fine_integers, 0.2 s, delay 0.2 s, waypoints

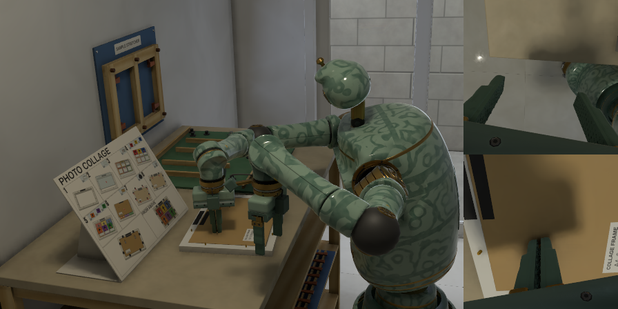R 548 100 30, -2 -2 -100, -100 -3 2, 3. L 401 363 131, 1 0 -100, -42 -91 0, 86. Base. Camera 384 1579 791, 7 -94 -35, -100 -5 -6
54766,10016,3027,22358,-21679,-27,310,40124,36269,13109,-30665,6750,-134,8596,0,0,0

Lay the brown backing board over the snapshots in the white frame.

54712,9987,2864,22527,-21841,-119,0,40121,36234,13107,-30664,6747,-135,8596,-4,4,-2
